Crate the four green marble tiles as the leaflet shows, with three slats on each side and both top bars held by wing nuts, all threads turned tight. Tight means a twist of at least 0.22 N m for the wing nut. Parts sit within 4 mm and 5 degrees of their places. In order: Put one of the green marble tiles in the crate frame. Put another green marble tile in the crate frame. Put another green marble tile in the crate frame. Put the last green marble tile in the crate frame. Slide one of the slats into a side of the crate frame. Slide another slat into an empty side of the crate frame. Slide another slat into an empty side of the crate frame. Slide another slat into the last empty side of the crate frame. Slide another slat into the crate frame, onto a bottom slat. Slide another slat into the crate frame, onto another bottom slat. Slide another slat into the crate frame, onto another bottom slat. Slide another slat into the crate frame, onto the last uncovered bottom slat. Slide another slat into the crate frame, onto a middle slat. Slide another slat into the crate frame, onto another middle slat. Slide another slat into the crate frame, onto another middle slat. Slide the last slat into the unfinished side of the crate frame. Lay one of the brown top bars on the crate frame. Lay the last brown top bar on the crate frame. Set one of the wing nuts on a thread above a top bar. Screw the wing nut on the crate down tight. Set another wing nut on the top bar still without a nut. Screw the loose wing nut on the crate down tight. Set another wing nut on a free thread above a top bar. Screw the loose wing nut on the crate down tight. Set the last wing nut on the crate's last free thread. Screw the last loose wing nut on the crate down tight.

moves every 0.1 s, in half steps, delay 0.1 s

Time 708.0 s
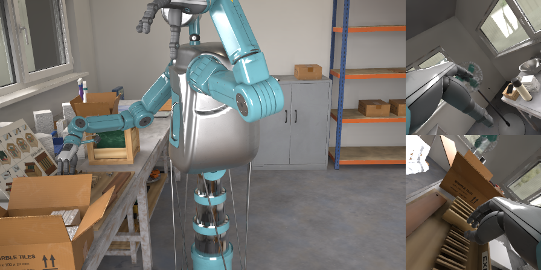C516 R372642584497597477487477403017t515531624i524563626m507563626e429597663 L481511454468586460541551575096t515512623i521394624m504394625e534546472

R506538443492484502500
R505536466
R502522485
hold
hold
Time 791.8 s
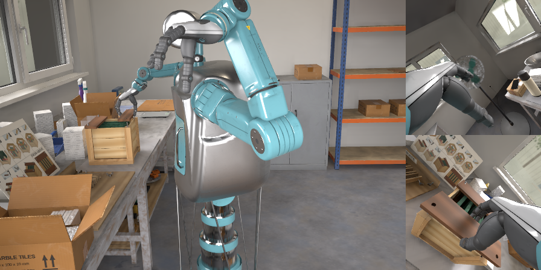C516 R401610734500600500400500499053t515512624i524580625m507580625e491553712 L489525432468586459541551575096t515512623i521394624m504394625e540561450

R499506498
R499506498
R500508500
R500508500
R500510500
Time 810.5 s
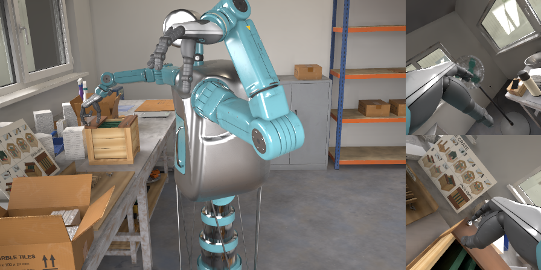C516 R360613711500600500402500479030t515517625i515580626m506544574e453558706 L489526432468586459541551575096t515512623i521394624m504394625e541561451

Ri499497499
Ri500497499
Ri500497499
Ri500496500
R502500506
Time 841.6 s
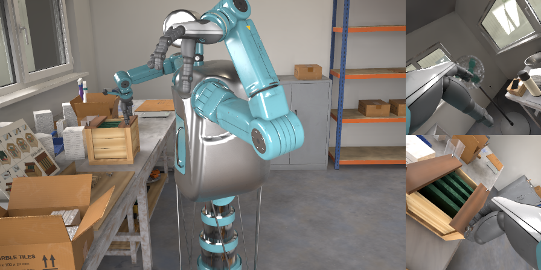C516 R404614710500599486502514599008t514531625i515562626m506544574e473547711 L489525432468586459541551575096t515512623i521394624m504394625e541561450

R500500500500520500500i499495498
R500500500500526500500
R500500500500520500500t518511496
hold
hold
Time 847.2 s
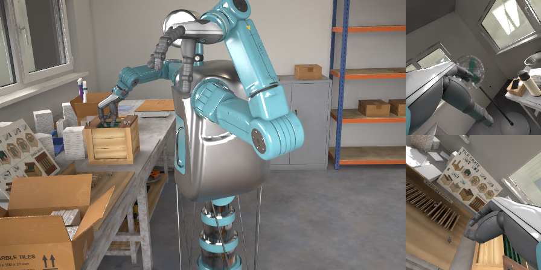C516 R397603649501600500400501503005t515533625i515561626m506544574e462555709 L489525432468586459541551575096t515512623i521394624m504394625e541561450

R493496440498440501500
R493498440498440501500
R493498442500442500500e466520490
R493496440500440500500
R493496440500440500500
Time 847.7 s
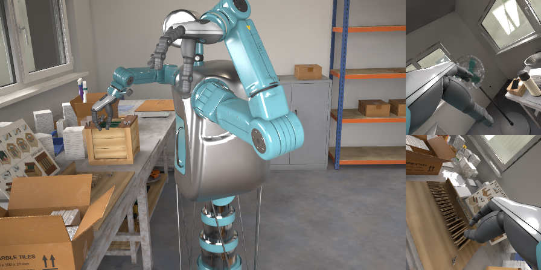C516 R396602633500600500412500452005t515533625i515561626m506544574e454560706 L489525432468586459541551575096t515512623i521394624m504394625e541561450

R495498439500440500500
R495498441500440500500
R493496442500440500500
R493496440500442500500
R493498440500442500500
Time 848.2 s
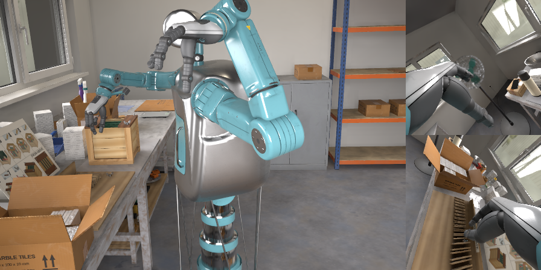C516 R394601617500600500449500414005t515533625i515561626m506544574e440568697 L489525432468586459541551575096t515512623i521394624m504394625e541561450

R493498440500440500500
R493498440500440500500
R493496440498440501500
R494498444500442500500
R495498448501446502500
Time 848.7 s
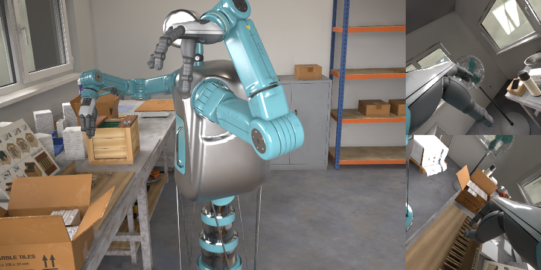C516 R392600602501600500501500400005t515533625i515561626m506544574e424574680 L489525432468586459541551575096t515512623i521394624m504394625e541561450

R496498452501454502500
R496498460500462500500
R497498474500474500500e480496464
Re490492486
R499500498
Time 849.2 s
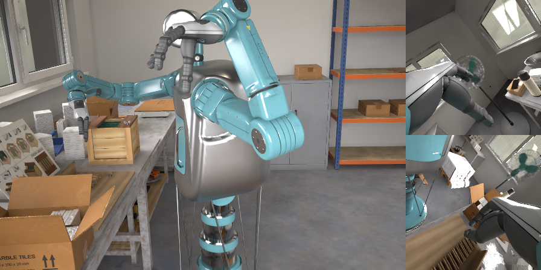C516 R391599592500600500534500406005t515533625i515561626m506544574e417574669 L489526432468586459541551575096t515512623i521394624m504394625e541561450

R500500500500500500500
R500500500
hold
B500499500
B499494502
B496486504
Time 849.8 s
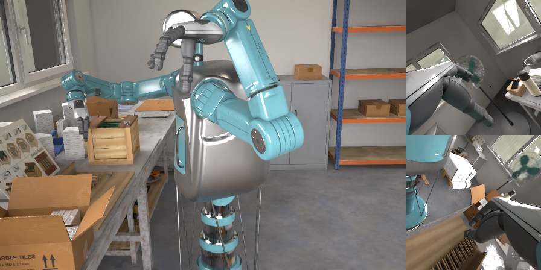C516 R391599592500600500535500406005t515533625i515561626m506544574e417574669 L489526432468586460541551576096t515512623i521394624m504394625e541561451

B493475507
B491465510
B489456512
B487449514
B485444516
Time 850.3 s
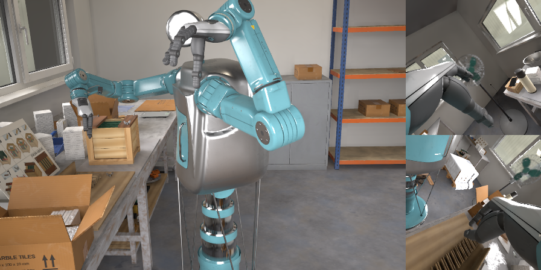C516 R391599608500600500538500408005t515533625i515561626m506544574e414574686 L495526452470586458538551577096t515512623i521394624m504394625e546561473

B484439518
B484436519
B484435519
B484436518
B484438517
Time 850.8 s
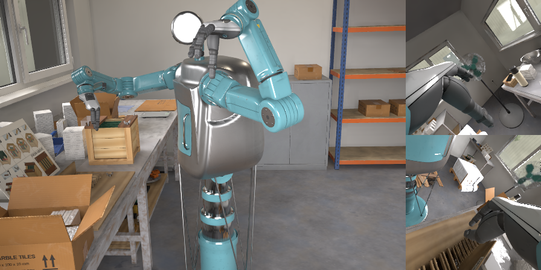C516 R390599636500600500545500411005t515533625i515561626m506544574e407574715 L504525488473586456533551579096t515512623i521394624m504394625e554561512

B485442517
B487448515
B488455513
B490464511
B493473508
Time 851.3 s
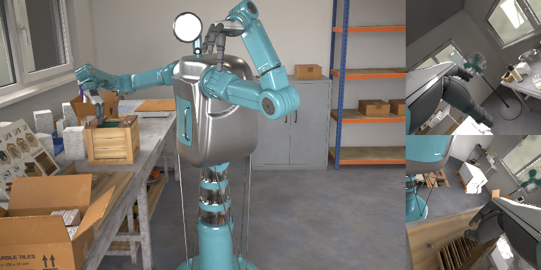C516 R388599657500600500549500413005t515533625i515561626m506544574e401574737 L510525516475585455528551581096t515512623i521394624m504394625e558561542

B496483505
B498492502
hold
hold
hold
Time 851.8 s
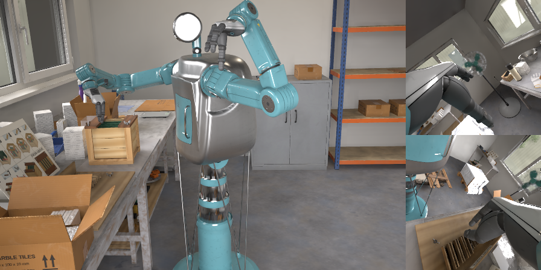C516 R387599660500600500550500414005t515533625i515561626m506544574e399574741 L511526520475586455527551581096t515512623i521394624m504394625e559561547

hold
hold
hold
hold
R500496500 L500496500
R500484500e504502493 L502484501e505484503
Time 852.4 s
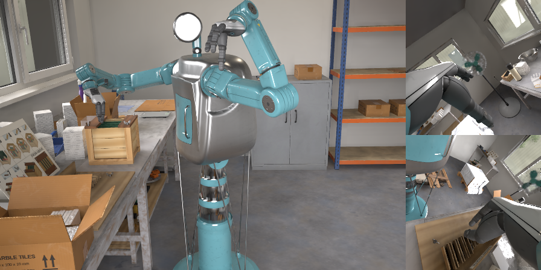C516 R387599660500600500550500414005t515533625i515561626m506544574e399574741 L511525520475586455528551581096t515512623i521394624m504394625e558561547

R500466500e509496485 L502468501e507468502
R502452501e510484483 L502454501e499454498
R502450501e510476483 L502450499e497452497
R500452500e509472485 L500452500e499452498
R498460499e509470487 L500458500e502458499
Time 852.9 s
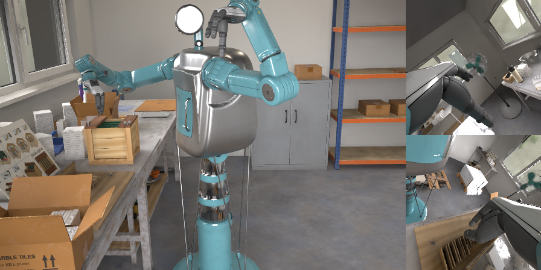C516 R387588661500600500550500414005t515533625i515561626m506544574e401569737 L511514520475586455528551581096t515512623i521394624m504394625e559550546

R500462500e510470489 L500460500e502460499
R500460500e510470489 L498460501e502460499
R500468500e510474489 L498468499e507464502
R498484501e510486491 L498482499e510478506
R499496498e506498492
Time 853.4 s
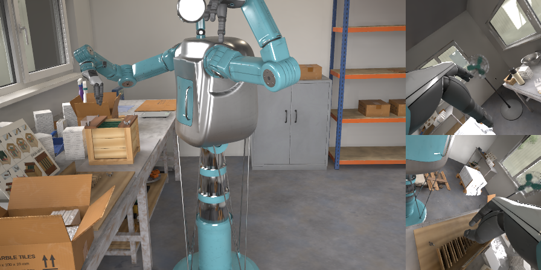C516 R387579661500600500550500414005t515533625i515561626m506544574e404563734 L511505520475586455527551581096t515512623i521394624m504394625e560540547

hold
hold
hold
L500498500
R501502502500504500500
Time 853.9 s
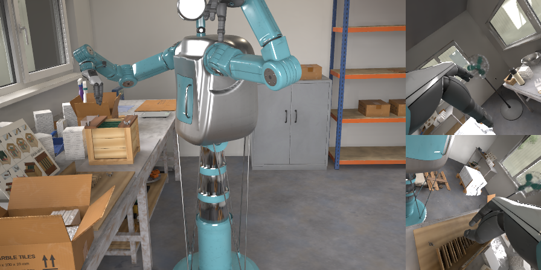C516 R387579660500600500550500414005t515533625i515561626m506544574e404563733 L511506520475586455528551581096t515512623i521394624m504394625e560540547

R501510502500512500500
R502518501500524500500
R502526501500534500500
R502532501500542500500
R502538501500550500500
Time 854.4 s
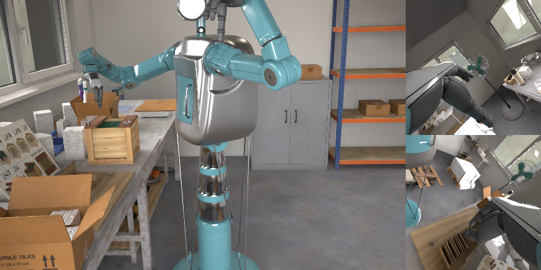C516 R387585661500600500529500404005t515533625i515561626m506544574e407567739 L511505520475586455528551581096t515512623i521394624m504394625e560540547

R505540503498554501500
R505542503498556501500
R505544503500558500500
R504546501500558500500
R504544501500558500500
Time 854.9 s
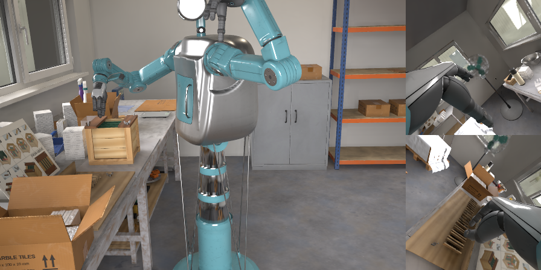C516 R389596661500600500478500402005t515533625i515561626m506544574e414574748 L511505520475586455528551581096t515512623i521394624m504394625e560540547

R505544503500558500500
R505544503500558500500
R505544503500558500500
R502544501500558500500
R502544501498558501500
